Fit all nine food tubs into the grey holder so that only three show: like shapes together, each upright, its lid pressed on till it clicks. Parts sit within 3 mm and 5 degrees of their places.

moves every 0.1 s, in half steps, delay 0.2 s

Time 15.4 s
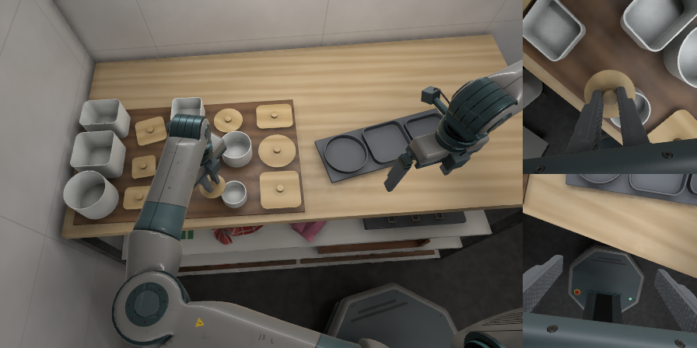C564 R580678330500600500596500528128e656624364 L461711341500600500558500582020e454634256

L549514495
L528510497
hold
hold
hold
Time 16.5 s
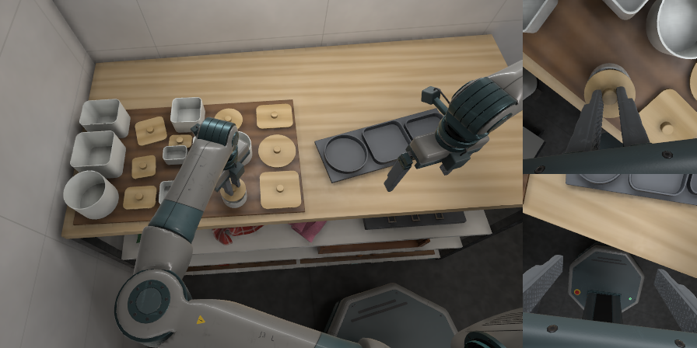C564 R580678330500600500596500528128e656624364 L471715341500600500559500581020e454636257

L502524500
L502522500
L502522498
L502528498e503508510
L502530498e503506510
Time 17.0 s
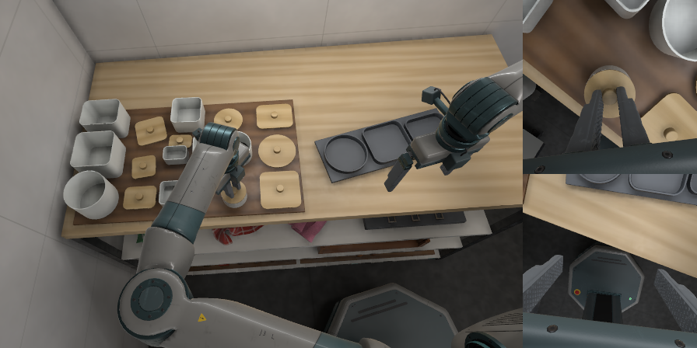C564 R581678329500600500596500528128e656624364 L471719341500600500559500581020e454638258

L502532498
hold
hold
hold
L502516498
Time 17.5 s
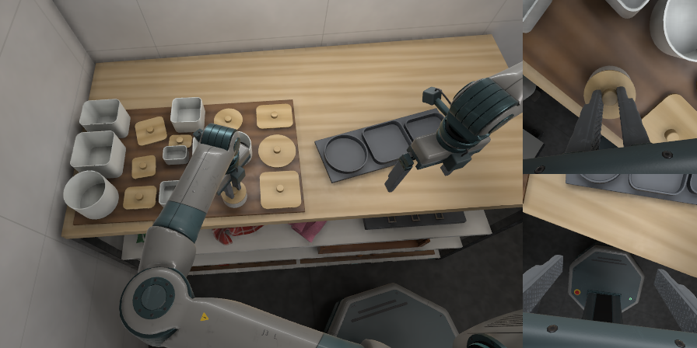C564 R581678329500600500596500528128e656624364 L471720341500600500559500581020e455637259

L502504498
L502494498
L502484498
L502464500
L504442504
L504420519
L506410539500498500500
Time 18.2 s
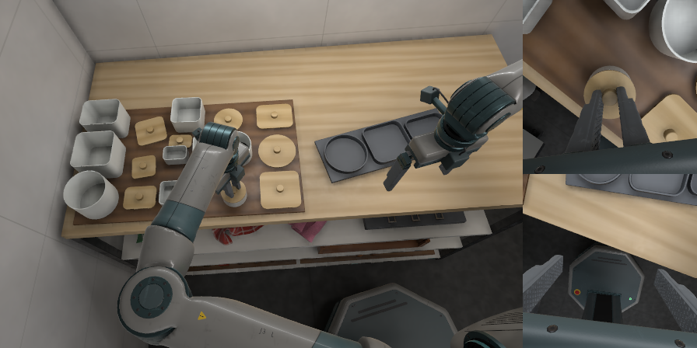C564 R580678330500600500596500528128e656624364 L470717341500600500559500581020e454636258

L505414569e529460571
L504424593498496500500
L504444613
L506462621500496502500
L506480617502496502500
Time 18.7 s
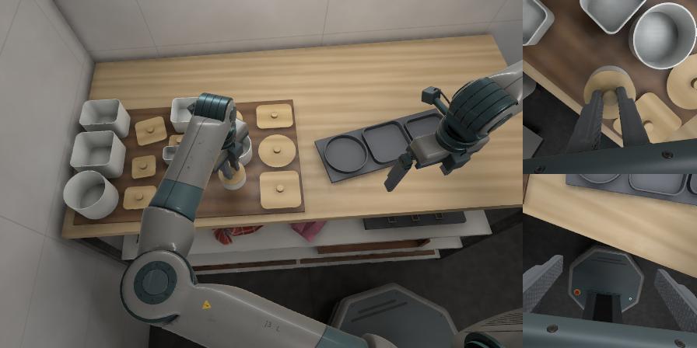C564 R580678330500600500596500528128e656624364 L471701353501600500557500582020e460629271

L505494603502496502500
L504504577
L503508551502498502500
L502508524502498502500
hold
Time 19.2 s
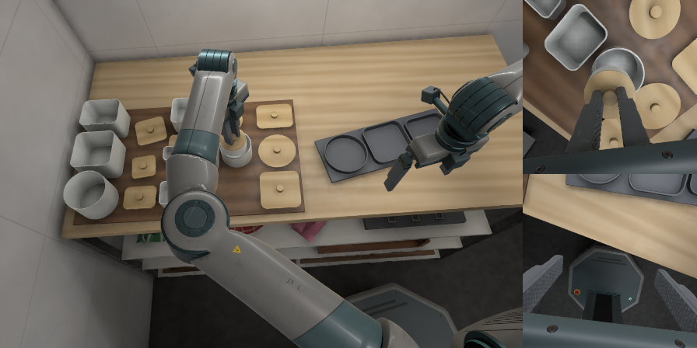C564 R580678330500600500596500528128e656624364 L472699374501600499556500583020e471629289

hold
hold
hold
L502510498500500500504
L502524500
L502552498e505522511
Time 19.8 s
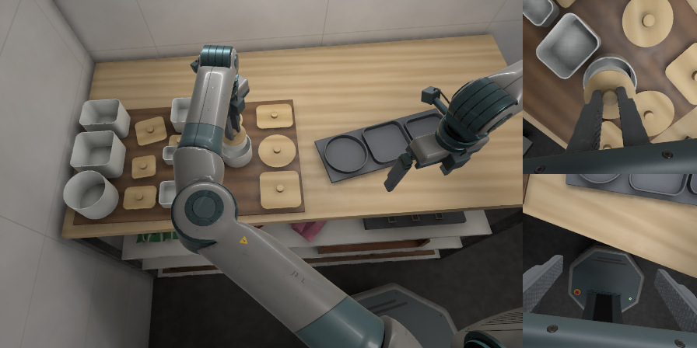C564 R580678330500600500596500528128e656624364 L471700376500600500555500584020e472630291

L502574498
L502584496
L502576498
L502556498
L502534498
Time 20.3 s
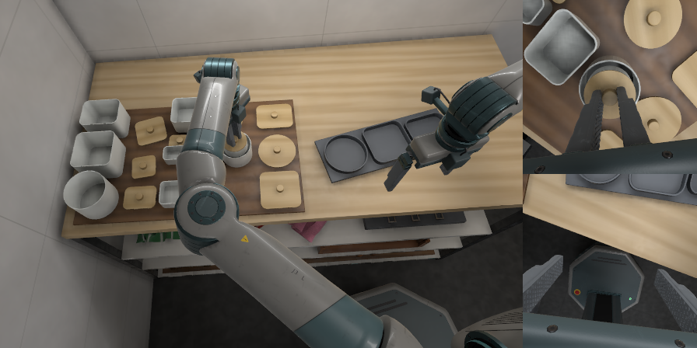C564 R580678330500600500596500528128e656624364 L471712376500600499555500584020e472636291

hold
hold
hold
hold
L502498498500500500510
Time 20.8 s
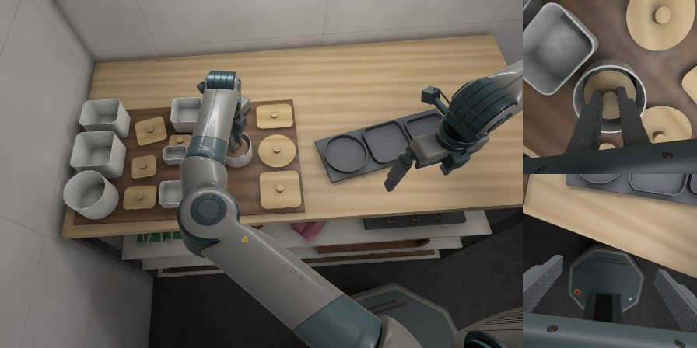C564 R580678330500600500596500528128e656624364 L471719376500600500555500584020e472639291

hold
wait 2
L504492498
L504486498
L504470498
L502454498
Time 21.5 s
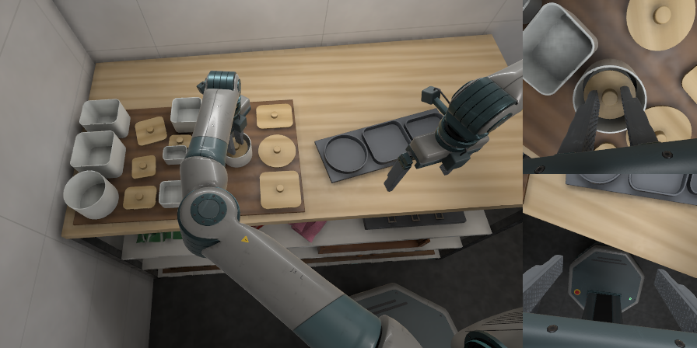C564 R580678330500600500596500528128e656624364 L471718376500600500555500584030e472638292

L502448498
L502454498
L502468496
L502482498
hold
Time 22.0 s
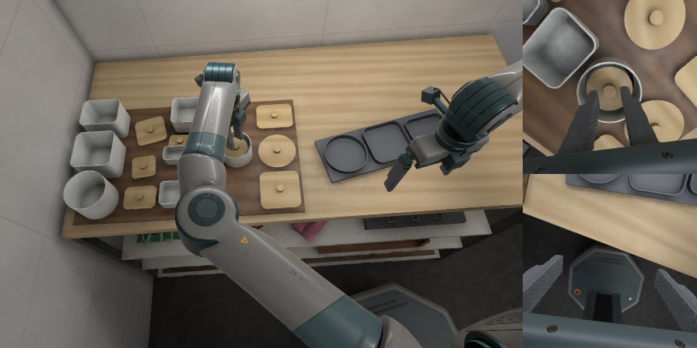C564 R580678330500600500596500528128e656624364 L471711376500600500555500584030e471635291

hold
hold
hold
B502506494
B505516483
B509529469
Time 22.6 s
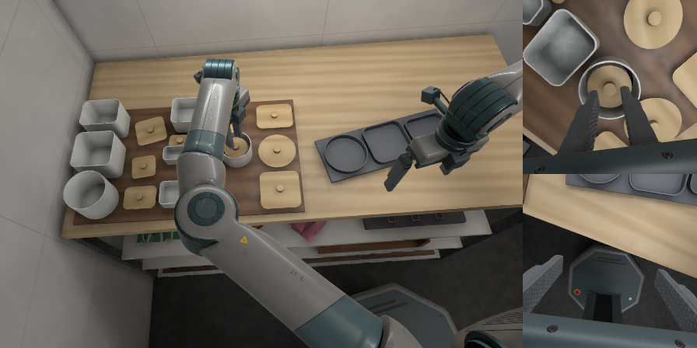C564 R580678330500600500596500528128e656624364 L471709376500600500555500584030e471635292

B513540458
B517549449
B519555442
B521560437
B522562433
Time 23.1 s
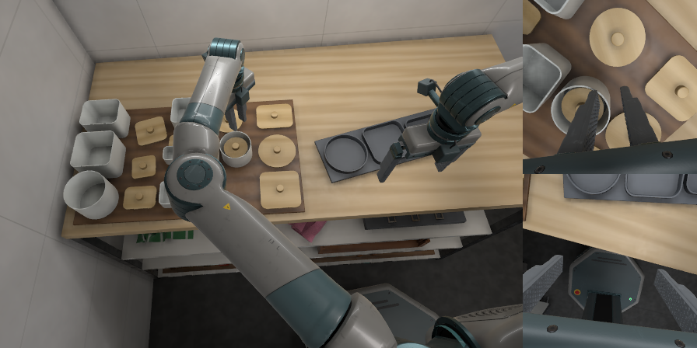C564 R575678335500600500599500514128e655624358 L474709397500600500566500575030e461635316

B523562433
B522560435
B520556440
B517549447
B513540457
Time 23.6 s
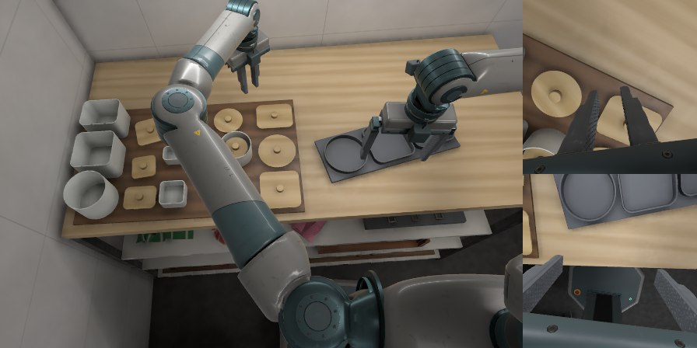C564 R568678347500600500599500490128e652624350 L485710431500600499582500557030e453635355

B509530468
L505494494502500500500 B506519480
L503494494
hold
hold
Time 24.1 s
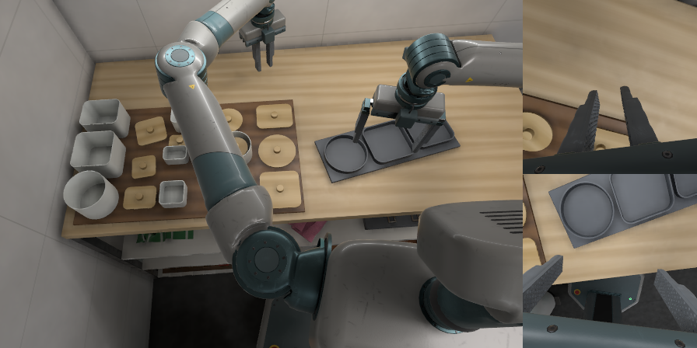C564 R566678354500600500597500478128e650624347 L494709447500600500589500546030e452634373

hold
hold
R500498500 L498500498
R507494495 L497492492
R516488486 L492488481
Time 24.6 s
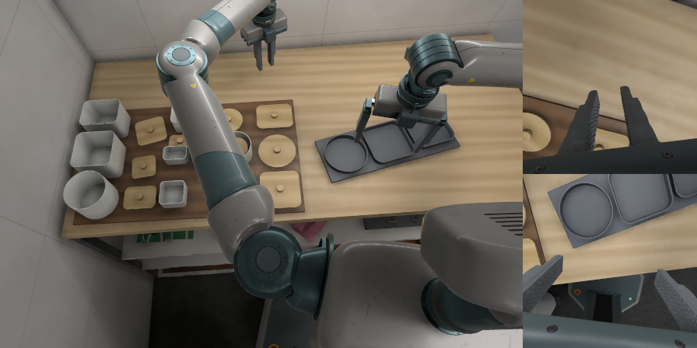C564 R567678353500600500598500478128e650624347 L494709447500600500588500547030e452635372

R529484469 L478488462
R545486452 L460498442
R563490434 L442510422
R574496423 L429520406500500500508
R576502423 L424528398e399510431
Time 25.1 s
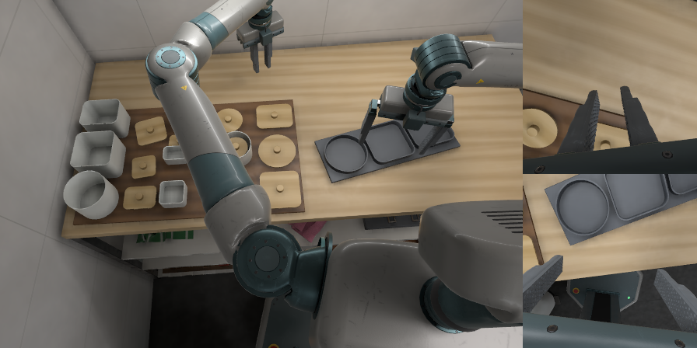C564 R571676349500600500598500478128e656623344 L489709441500600500588500547030e442634367

R569508431 L421534393e401510425
R552512447 L421540391
R534512463 L422542395
R518506480 L431542404498502500500
L440538419
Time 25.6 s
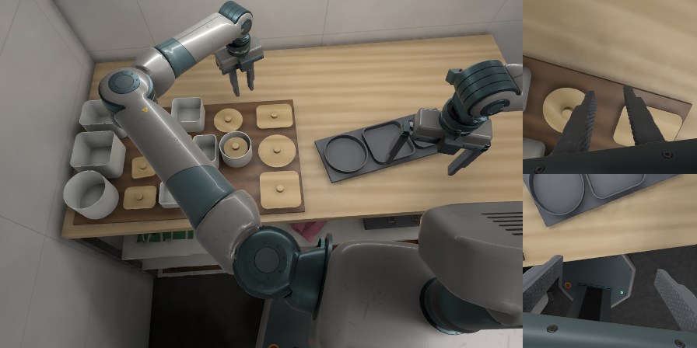C564 R584677336500600500598500478128e668624338 L473715421500600501589500547038e421637351

L458532439
L474524461
R502500498 L488514477
hold
hold
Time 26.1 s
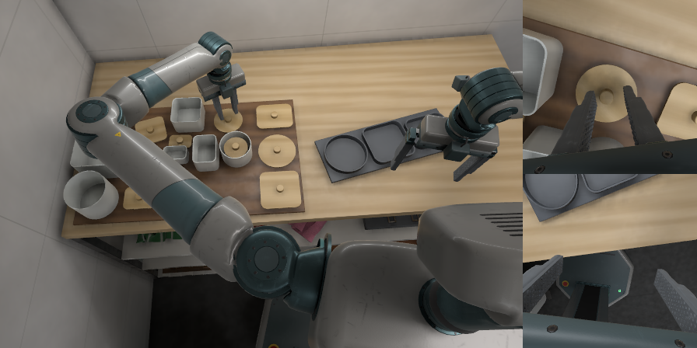C564 R586678334500600500598500478128e669624338 L463723408500600500589500546038e412640341

hold
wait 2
R502498496
R503498494
R505496494
hold
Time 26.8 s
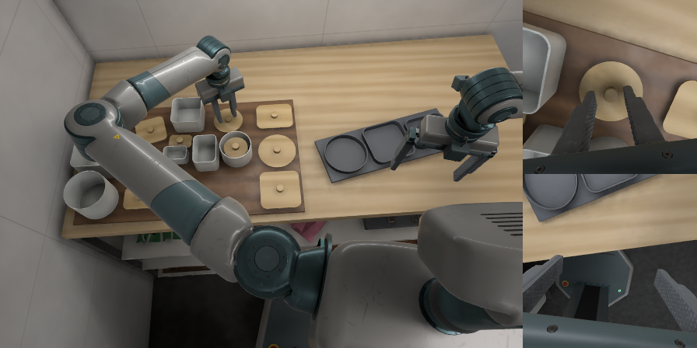C564 R586678334500600500598500478128e669624338 L463723407500600500589500546038e411640340

R502498496
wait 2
L502504498
L502510498
L502516498
L502514498
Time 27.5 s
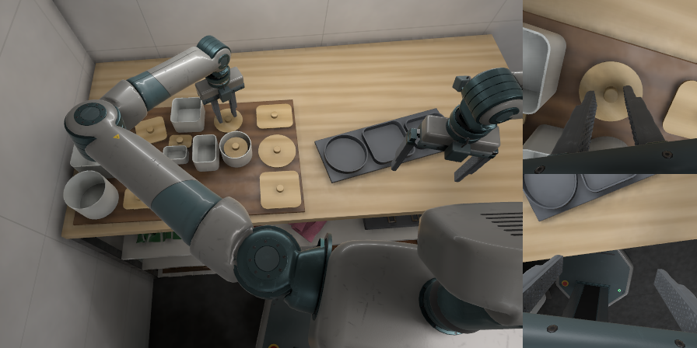C564 R586678334500600500598500478128e669624337 L463724407500600500589500546038e412640341

L502510498
hold
hold
L502498496500500500462
hold
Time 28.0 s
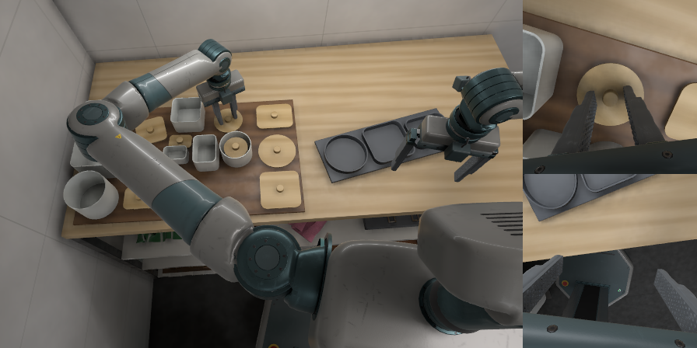C564 R586678334500600500598500478128e669624337 L463726407500600500589500546038e412641341

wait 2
L500496498
L500488498
L500474498
L502450498
Re502504500 L503428494e498474496
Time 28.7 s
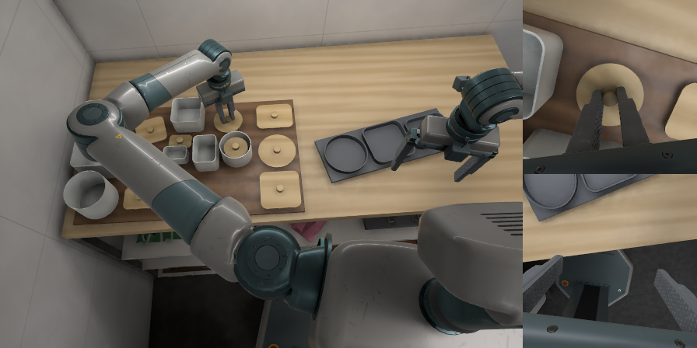C564 R586678334500600500598500478128e669624337 L463725407500600500589500546020e412641341

L506410484
L509406467
L516414443500498500500
L520430420
L527454398
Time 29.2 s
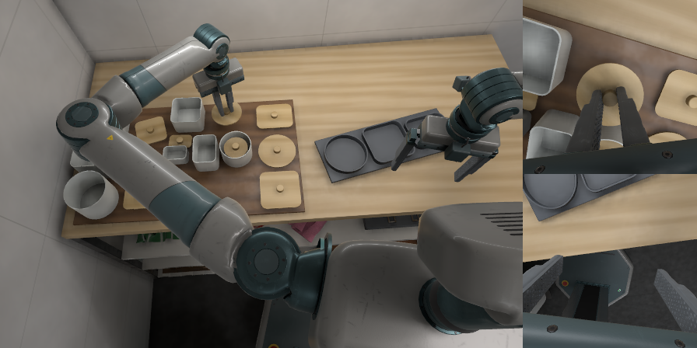C564 R586678334500600500598500478128e669624337 L464710403500600501589500546020e409636337

L532474385
L532494387498498500500
L529506398
L520514426
L513516449
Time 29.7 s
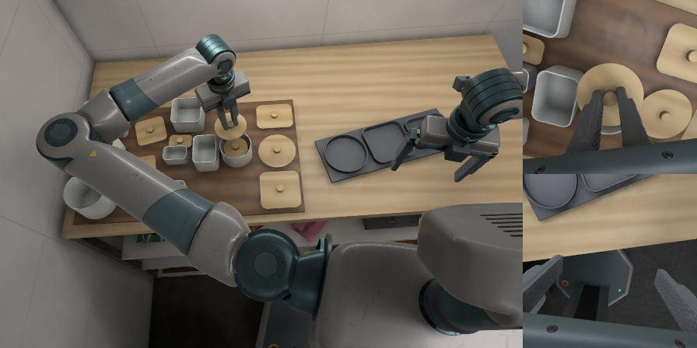C564 R586678334500600500598500478128e669624337 L469704383500600501588500547020e403636328

L509510473
L505504486
hold
hold
hold
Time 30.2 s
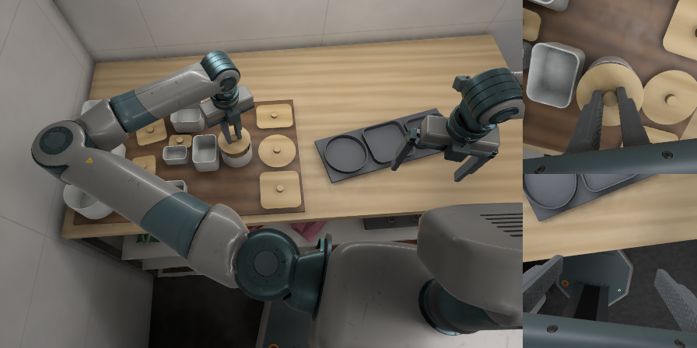C564 R586678334500600500598500478128e669624337 L471707376500600500588500547020e402637326

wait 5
L502498498e504490504
Le502492504
hold
L502498498
L502498498
hold
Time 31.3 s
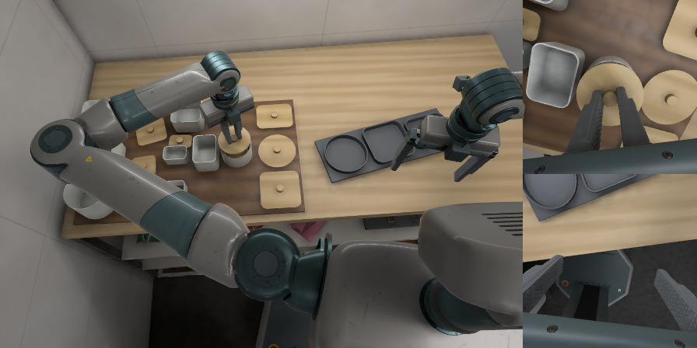C564 R586678334500600500598500478128e669624338 L471707376500600500588500547020e402636326

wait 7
L500504498
L500514498
L500524496
L500528496
L502528496
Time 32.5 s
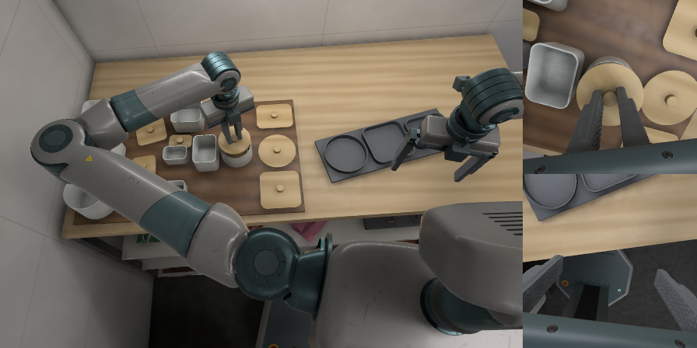C564 R586678334500600500598500478128e670624338 L471708377500600500588500547020e402637327

L502524498
L502522498
L502520498
L500526498
L500528498
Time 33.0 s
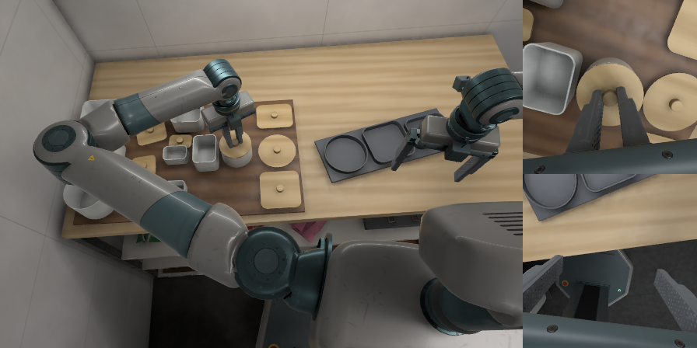C564 R586678334500600500598500478128e669624338 L471713377500600500588500547020e402638327

L500530498
hold
hold
hold
L500516498
